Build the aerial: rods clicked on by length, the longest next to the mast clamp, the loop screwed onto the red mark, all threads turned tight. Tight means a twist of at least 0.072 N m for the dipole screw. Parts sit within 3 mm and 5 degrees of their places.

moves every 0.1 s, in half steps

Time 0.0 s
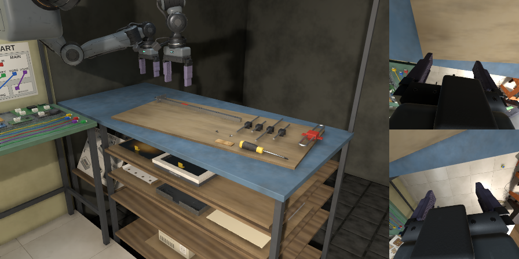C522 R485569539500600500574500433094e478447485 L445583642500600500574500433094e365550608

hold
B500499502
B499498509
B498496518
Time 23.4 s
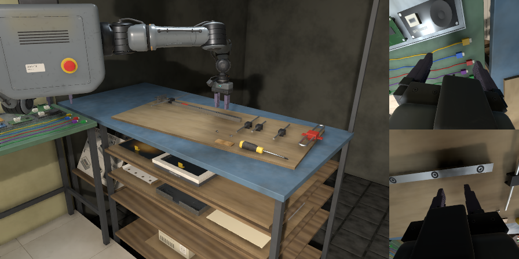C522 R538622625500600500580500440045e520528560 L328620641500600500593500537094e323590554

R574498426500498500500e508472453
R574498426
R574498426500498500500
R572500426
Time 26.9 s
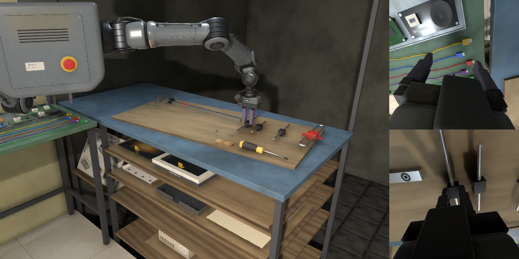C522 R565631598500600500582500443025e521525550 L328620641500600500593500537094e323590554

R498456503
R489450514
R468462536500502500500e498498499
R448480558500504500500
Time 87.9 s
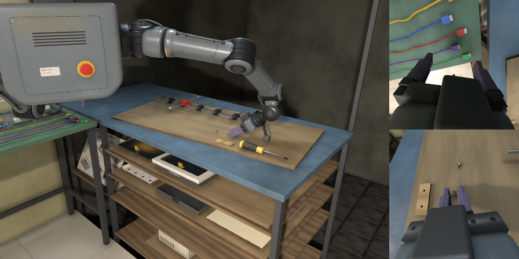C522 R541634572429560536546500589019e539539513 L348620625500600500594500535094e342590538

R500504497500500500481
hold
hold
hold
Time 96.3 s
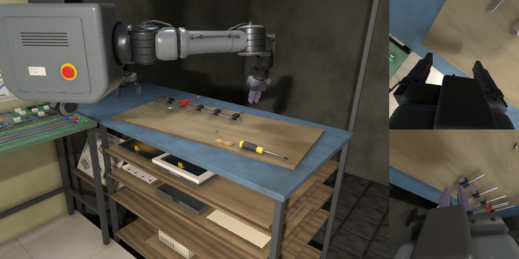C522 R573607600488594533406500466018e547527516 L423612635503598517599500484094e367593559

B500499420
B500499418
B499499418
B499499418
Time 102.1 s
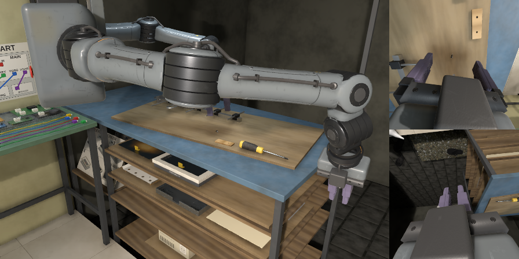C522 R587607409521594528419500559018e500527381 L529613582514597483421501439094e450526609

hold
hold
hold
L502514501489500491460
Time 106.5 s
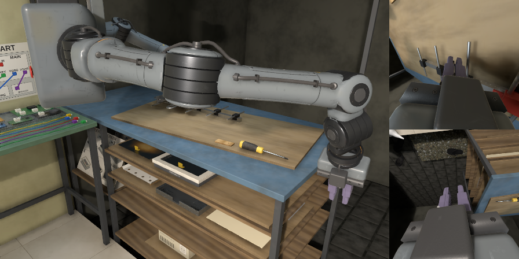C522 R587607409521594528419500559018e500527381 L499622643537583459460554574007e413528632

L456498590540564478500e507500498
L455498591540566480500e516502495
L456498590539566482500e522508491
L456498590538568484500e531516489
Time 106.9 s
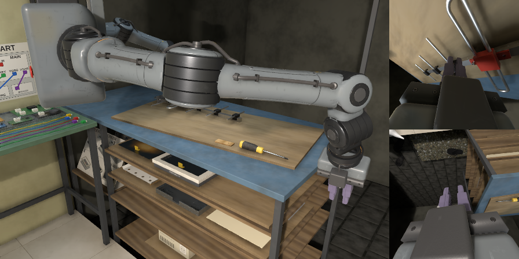C522 R587607409521594528419500559018e500527381 L489621664532589468510531595007e416529632

L456498590537568485500e538520484
L459504587533566487500e539526482
L465508579529560489500
L476514555520542493500
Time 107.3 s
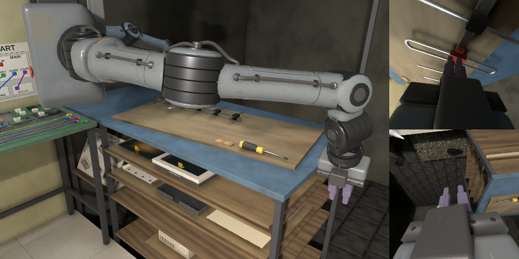C522 R587607409521594528419500559018e500527381 L480622683527593476557505582007e424535628

L486520527512522497500
L494516511506508499500
hold
hold
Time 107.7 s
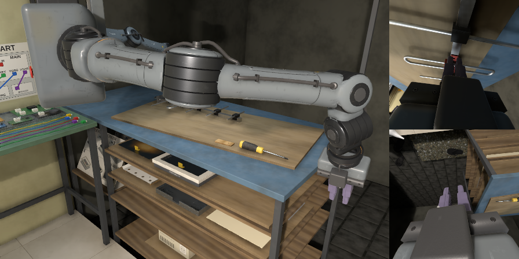C522 R587607409521594528419500559018e500527381 L478625686526594478565500576007e425538627

L500500500500500500500
L501500498
L509506495
L516510492500502500500
L513512493
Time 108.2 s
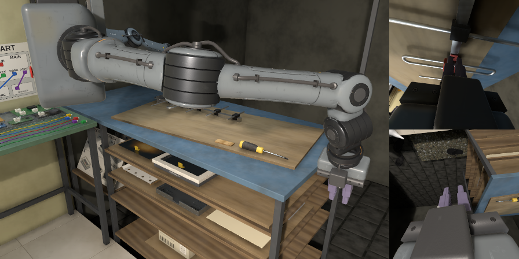C522 R587607409521594528419500559018e500527381 L479625686526594478565500576007e426540626

L502510497
L499510502
L499510502
L501512498
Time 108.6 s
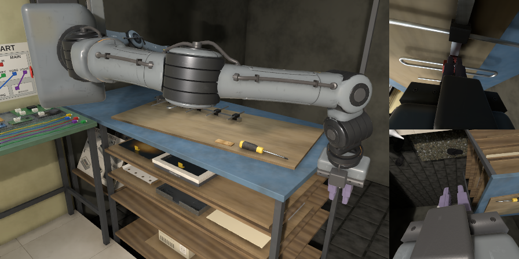C522 R587607409521594528419500559018e500527381 L480628685526594478566500575007e427542625

L501512498
L500512500
L499512502
L500508500
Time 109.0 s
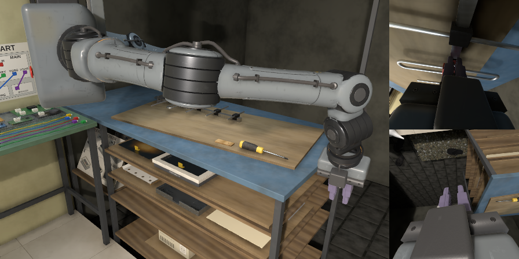C522 R587607409521594528419500559018e500527381 L480631685526594478566500575007e427545625

hold
hold
L500502500500500500511
hold
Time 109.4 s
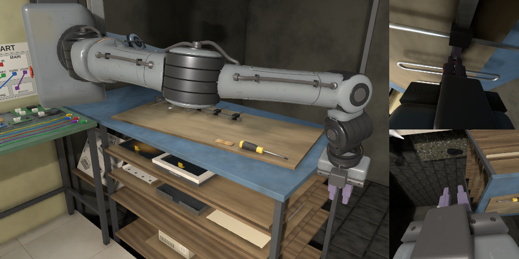C522 R587607409521594528419500559018e500527381 L480631685526594478566500575007e427545624

hold
hold
hold
hold
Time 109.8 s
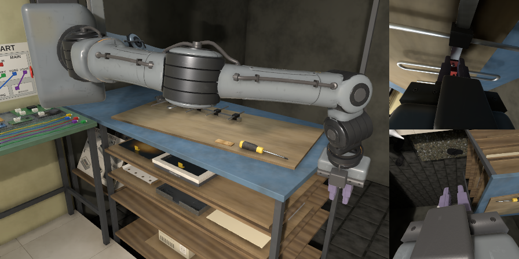C522 R587607409521594528419500559018e500527381 L480631685526594478566500575018e427545624

hold
hold
R497502520500506503534 L500492500
R493504542501514506500 L500480500
R488508571500524510500 L500466503
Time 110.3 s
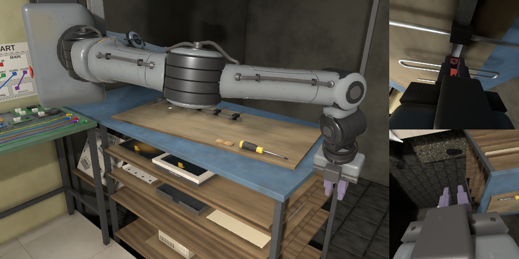C522 R586607415520594527424498565018e501528382 L480628685526594478566500575018e427543625

R483512591500532513500 L500460500
R483512601500534513500 L500466500
R482512599499534514500 L500476500
R483512601499536514500 L500490497
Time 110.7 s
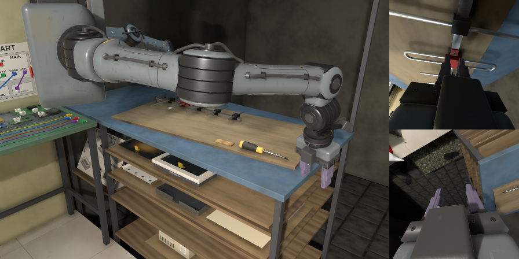C522 R582610438516596521444491583052e506529388 L480622685526594478566500575018e425536627

R483512601500536513500 L500496500
R482512602500536513500
R482512602499536512500e534502561
R483510601499536512500
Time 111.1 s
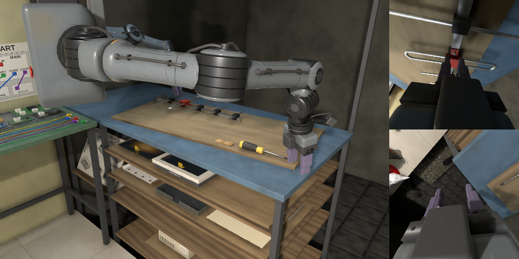C522 R578613460512598516470488595052e514530400 L480621685526594478566500575018e425535627

R483510601499536512500
R482512599497536510500
R482512602495536509500
R480512601495536509500
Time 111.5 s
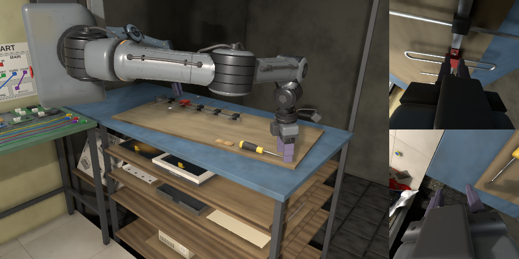C522 R574615483509599511499489599052e521533418 L480621685526594478566500575018e425535627

R482510602498536509500e520490596
R483510601497536508500e514476604
R483508601494536508500e508474617
R482510602495536509500e497480622 Le505506496
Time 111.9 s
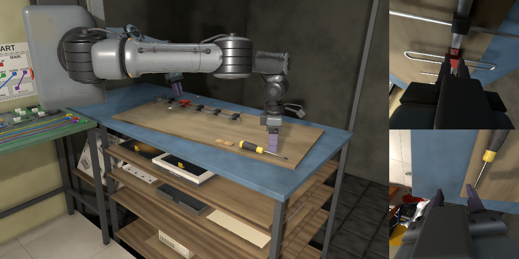C522 R570618505504600506527493596052e523530442 L480622685526594478566500575018e425536627

R482510599495536506500e486490623
R484510599494536505500e473502633
R484514596494536505500e458518640
R486508577496528505500e453518617
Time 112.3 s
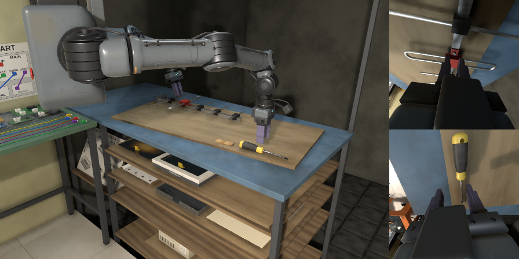C522 R566620526500600501552499585052e517530471 L480621685526594478566500575018e426536627

R490504553498518503500e455516589
R497502523498510499500e475514546
Re494506511
hold
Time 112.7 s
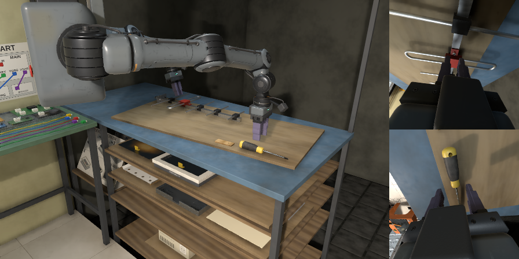C522 R565621531500600500558500582052e511533483 L480621685526594478566500575018e426536627

hold
R500500503
hold
hold
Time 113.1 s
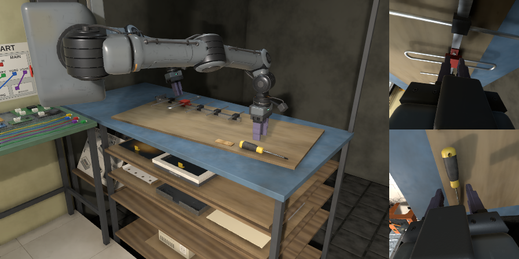C522 R565621531500600500557500582052e511533484 L480621685526594478566500575018e426536627

hold
hold
R500512500e498510503
R500528500e490522513
R500544500499500502500e479534527 L499500502
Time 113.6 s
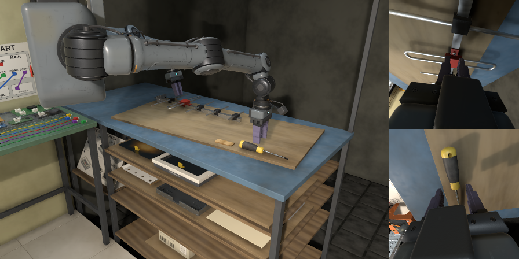C522 R565625531500600500557500582052e510535485 L480621685526594478566500575018e426536627

R502552501
R500550503
R502542501
R502530501
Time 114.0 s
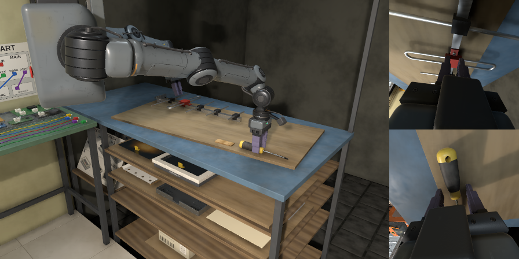C522 R565635531499600499557501582052e505544490 L480621685526594478566500575018e426536627

R500520500
R502508501
hold
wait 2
R500502500500500500460
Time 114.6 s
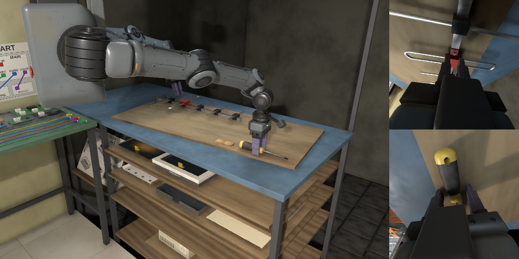C522 R565637532500600500557500582052e504545490 L480621685526594478566500575018e426536627

R500502500500500500460
R500500500500500500460
hold
R500500500500500500463
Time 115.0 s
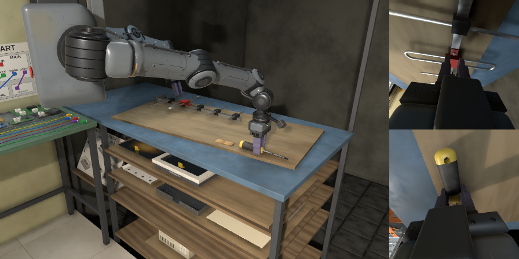C522 R565637532500600500557500582028e504546490 L480621685526594478566500575018e426536627

hold
hold
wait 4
R500486500e511480489
R500470500e522462481
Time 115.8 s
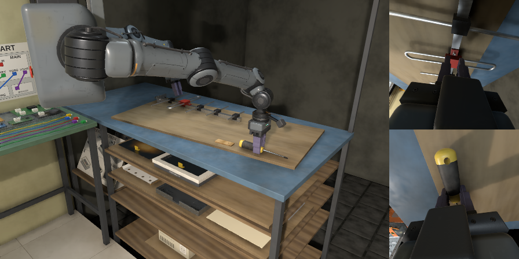C522 R565636532500600500557501582027e505544490 L480621685526594478566500575018e426536627

R503448500
R501438498
R500444500
R498462499
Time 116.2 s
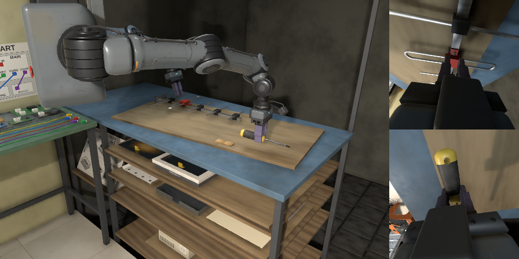C522 R565623532500600500557500582027e510534485 L480621685526594478566500575018e426536627

R497482500
R500494500
hold
hold
L500498500
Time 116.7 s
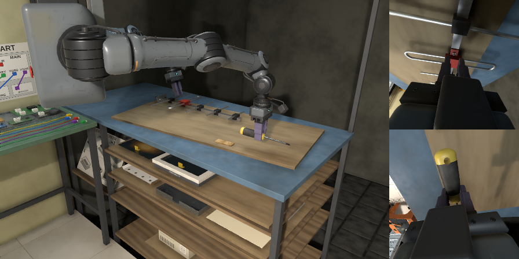C522 R565622531500600500557500582027e511532484 L480621685526594478566500575018e426536627

R500492500e502490497 L500490500e499490502
R500476500e502476497 L500478500e499478502
R502460501e502464497 L502462501e499462502
R502456501e502460497 L503456500e499456502
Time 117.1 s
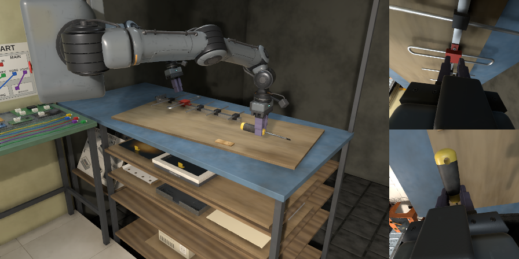C522 R565616532500600500557500582027e511527484 L480615685526594478566500575018e426531627

R500464500e501466498 L500464500e500464500
R498470499e500470500 L498470499e500470500
R500470500e500470500 L498472499e501470498
R500470500e500470500 L500470500e501470498
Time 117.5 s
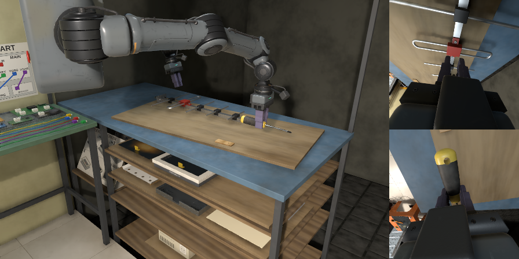C522 R565608531500600500557500582027e511520484 L480608685526594478566500575018e426524627

R500466500e500468500 L502468501e501468498
R500464500e500464500 L501464498e500464500
R502466501e500466500 L500466500e500466500
R500470500e500470500 L500470500e500470500
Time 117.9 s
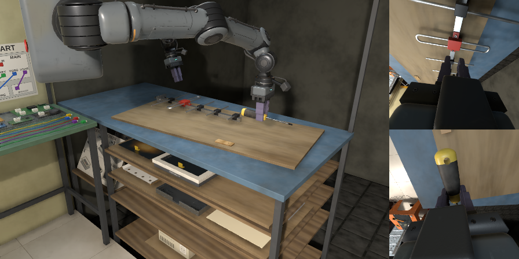C522 R565601532500600500557500582027e511512484 L480600685526594478566500575018e426516627

R500470500e500470500 L500472500e500470500
R500478500e499476502 L500478500e501476498
R500490500e498488503 Le502490497
Re498496503
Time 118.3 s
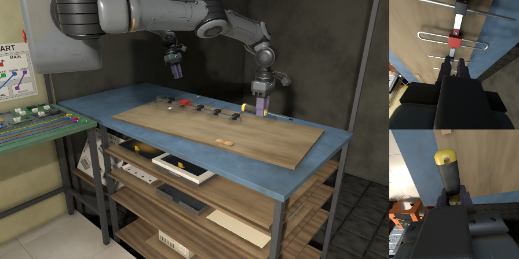C522 R565597532500600500557500582027e511507484 L480597685526594478566500575018e426512627

hold
hold
hold
B500500498
B500500486
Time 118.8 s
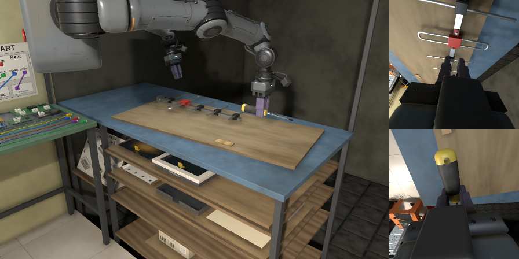C522 R565598531500600500557500582027e511507484 L480597685526594478566500575018e426512627

B500500470
B500500461
B500500466
B500500481
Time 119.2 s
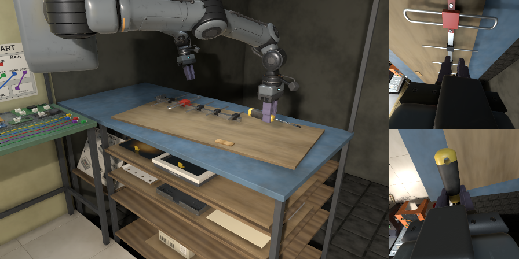C522 R569597514500600500565500576027e510507473 L499597676523594475573500568018e440512624

hold
hold
hold
hold
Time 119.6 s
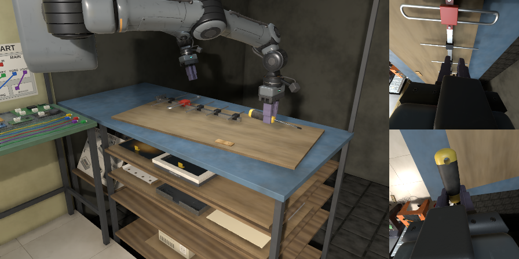C522 R568597514500600500566500575027e509507473 L500597676523594475574500568018e441512624

R486502512506504502500 L500496480495486504532
R468504528512508504500 L502494458487468510500
R450502545518512506500 L505490431478450516500
R437502560524518511500 L505486411471436521500
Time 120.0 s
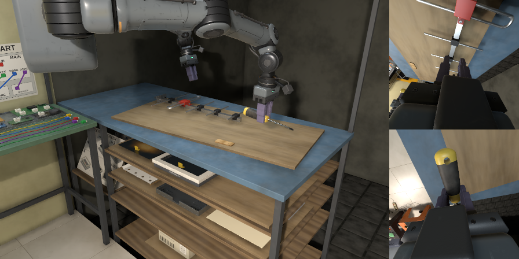C522 R562598519497600508570497571027e513506465 L501596667523593472556511582030e437507626

R428504568529520512500 L504482402469432524500
R425504568527520514500 L504482400469430527500
R425502568529520515500 L505482398470430530500
R425502568528518516500 L506482401468430531500
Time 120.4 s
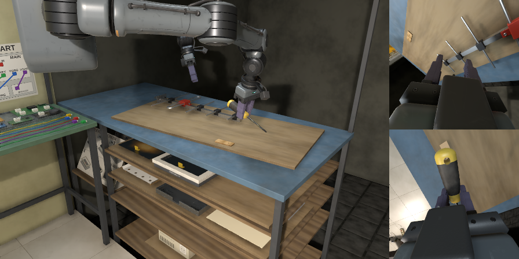C522 R545599534490595529581491558027e515512453 L503592645523590463502538593050e426504632

R426502567528518516500 L506484401467432533500
R425504568527518518500e497542475 L506484401469432534500
R426504567525518519500 L504484400469432537500
R426502567525518519500 L504484402469434537500
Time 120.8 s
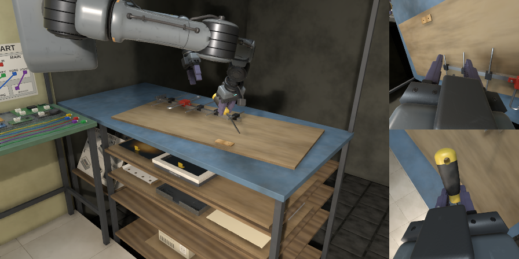C522 R529600549483586549589492544027e515521448 L504588623522586454447550568050e419508634

R427502565525516519500 L504484402470436540500
R430502562525514519500 L506482401470436542500
R445500549519512515500 L507482402470436542500e497514500
R463500532513508510500 L506482401470436542500e499514502
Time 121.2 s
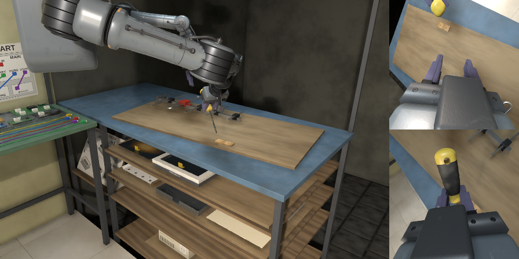C522 R514600562479573565595499533027e511533446 L505584601521581445410538521050e417512634

R482500517508504506500 L506482401470438545500
L506484406472442546500
L504486425476456537500
R500500500 L503490450483470525500
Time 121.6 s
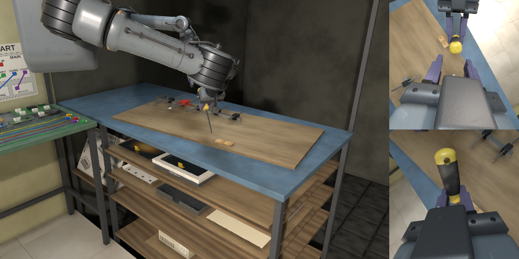C522 R512600564478571567595500531027e511535446 L507581581521576438403507476050e419516633

L501496476492484514500
L500498493
hold
L500500500
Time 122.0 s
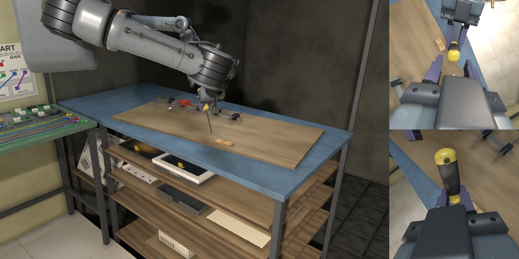C522 R512600564478571567595500531027e511535446 L507580578521575437405500469050e419517633

hold
hold
hold
L500502500
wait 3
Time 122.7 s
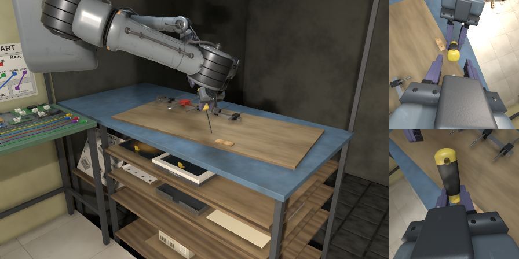C522 R512600564478571567595500531027e511535446 L507580578521575437405500469050e419517633

L505510491
L507522480
L510534467
L512544461
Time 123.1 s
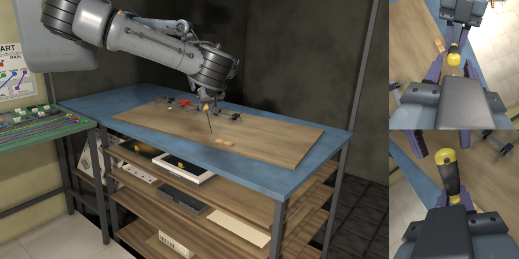C522 R512600564478571567595500531027e511535446 L508585574520575437405500469050e422520632

L513546460
L512542464
L508532473
L505520484
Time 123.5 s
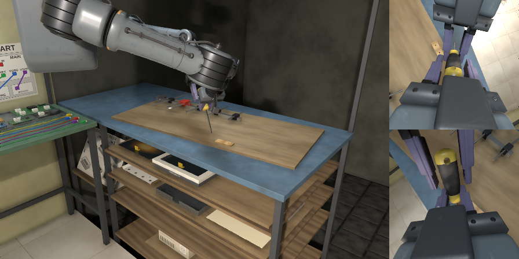C522 R512600564478571567595500531027e511535446 L511594566521575437405500469050e426525629

L503510492
hold
hold
hold
L500498500500500500460
